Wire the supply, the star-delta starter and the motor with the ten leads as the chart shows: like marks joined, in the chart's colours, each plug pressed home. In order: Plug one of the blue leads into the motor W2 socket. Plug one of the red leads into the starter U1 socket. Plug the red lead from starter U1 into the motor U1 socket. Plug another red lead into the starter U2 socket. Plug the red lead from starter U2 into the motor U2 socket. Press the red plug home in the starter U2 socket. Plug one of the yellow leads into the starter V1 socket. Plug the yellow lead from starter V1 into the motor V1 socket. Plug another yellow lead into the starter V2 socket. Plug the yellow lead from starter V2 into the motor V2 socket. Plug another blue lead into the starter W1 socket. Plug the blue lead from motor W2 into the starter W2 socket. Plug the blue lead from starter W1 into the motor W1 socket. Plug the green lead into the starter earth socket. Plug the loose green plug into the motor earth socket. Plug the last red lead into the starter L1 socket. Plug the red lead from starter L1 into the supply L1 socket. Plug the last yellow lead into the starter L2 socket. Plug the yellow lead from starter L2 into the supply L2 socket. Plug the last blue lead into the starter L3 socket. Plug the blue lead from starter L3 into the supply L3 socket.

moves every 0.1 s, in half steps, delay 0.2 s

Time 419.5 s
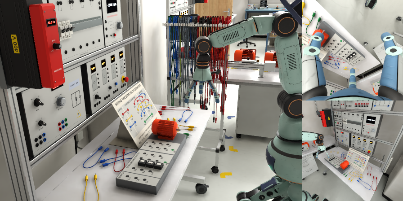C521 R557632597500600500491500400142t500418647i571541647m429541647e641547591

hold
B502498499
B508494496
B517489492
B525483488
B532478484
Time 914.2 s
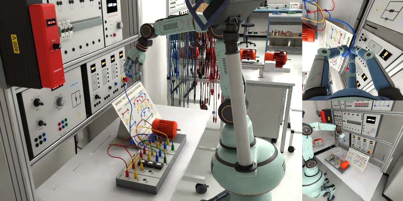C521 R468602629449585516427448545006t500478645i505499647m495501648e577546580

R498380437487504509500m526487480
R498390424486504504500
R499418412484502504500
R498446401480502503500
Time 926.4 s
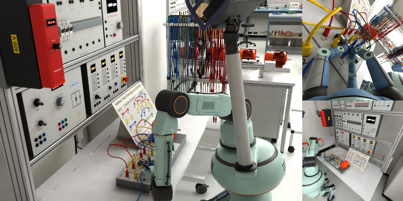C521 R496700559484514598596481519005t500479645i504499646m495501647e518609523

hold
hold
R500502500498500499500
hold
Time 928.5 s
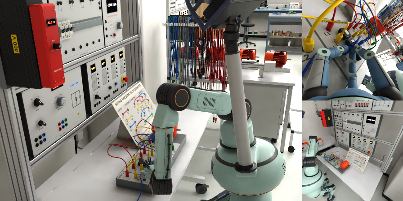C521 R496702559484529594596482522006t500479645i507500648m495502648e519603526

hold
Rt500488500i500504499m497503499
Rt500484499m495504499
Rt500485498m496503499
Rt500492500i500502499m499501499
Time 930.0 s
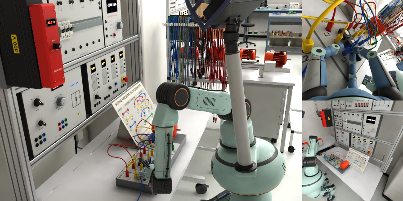C521 R496703560484529594596482522019t500466647i507504646m491505647e519603526

R505458468
R504452472498500499500
R500450473493502504500
R493446460473506515500
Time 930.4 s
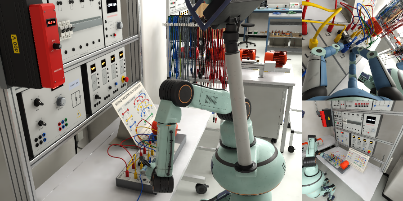C521 R497695553484530594596482522019t500466647i507504646m491505647e524596525

R483446445453510526500
R475458436443516529500
R467470430440520528500
R460486425439524522500
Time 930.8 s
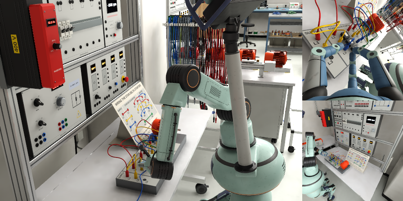C521 R495684543484551585598500519019t500466647i507504647m491505647e532579532

R456500424440528518500
R449514424440532513500
R449524426441534509500
R448536430442538506500
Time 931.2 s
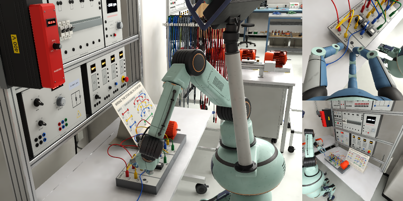C521 R488683528486578561598518499019t500466647i507504647m491505647e534573538

R449552435443540502500
R450572443446542500500
R454586457451544498500
R469574476467532499500
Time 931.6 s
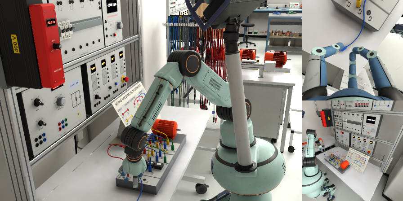C521 R476693509496598521591512459019t500466647i507504647m491505647e527578542

R486554490484518499500
R499530496492506500500
hold
hold
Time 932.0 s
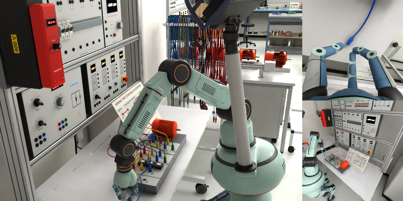C521 R471706503500600502581501441019t500466647i507504647m491505647e521585542

R499502502
hold
hold
R509520511
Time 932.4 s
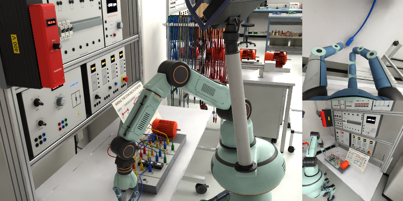C521 R471707503500600500581500441019t500466647i507504647m491505647e520585543

R515542521500496500500
R510544515
R503538505
R502530501
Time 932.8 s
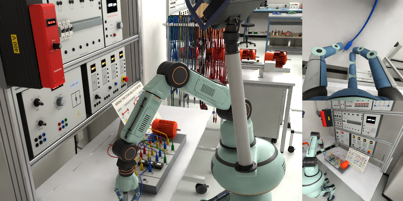C521 R473713506500600500582500442019t500466647i507504647m491505647e519587543

R500522500
R500512500
hold
Ri501500501m499501501
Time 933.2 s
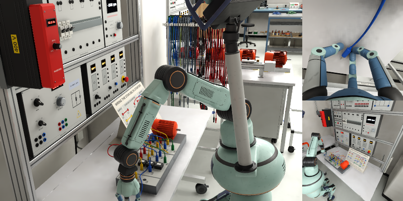C521 R473718506500600500582500442018t500467646i507504646m492505646e517590542

Ri501500502
Rt500505500i497498500m504498500
hold
Rt500505500m504498500
R499512502t500505500m504498500
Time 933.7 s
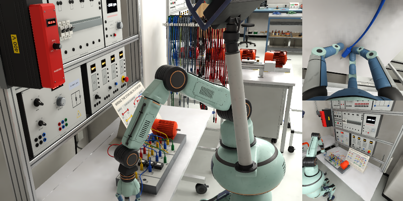C521 R473718506500600500582500442014t500470646i506503646m493504647e517590542

Rt500505500
R499514502t500505500i497500500
Rt500505500i499501500
R499510502t500505500
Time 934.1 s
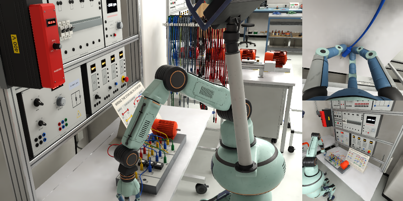C521 R473717506500600500582500442010t500475647i507502647m494503647e517590542

R499506502t500502499i495499498m505498498
R501504502t500505497i490495494m509494494
R501500502t500509496i485492491m515491490
R499492502t500510496i485492490
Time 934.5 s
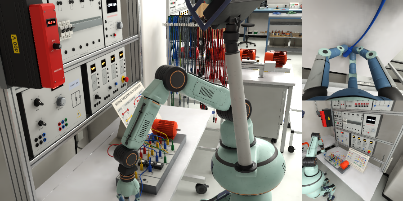C521 R473717506500600500582500442008t500478647i507503647m494504647e517590542

R500484500t500508497i487494492m513493492
R500476500t500506498i489496494m511495494
R500470500
R500468500
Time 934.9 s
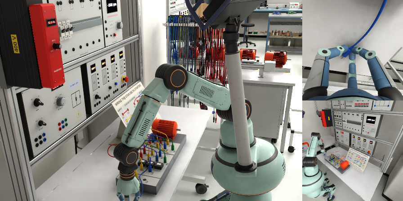C521 R473715506500600500582500442007t500478646i506501646m495502647e518588542

R500470500
R500482500
hold
hold
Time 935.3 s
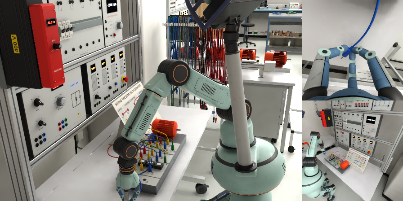C521 R473708506500600500582500442007t500478646i506501647m494502647e521584544

R499478504505496504500t500508497i487495493m513493492
R496452507512490508500t500511495i483492489m517491489
R489426517526478518500t500512495m517491488
R483410530540468527500t500513494i481491487m519490487
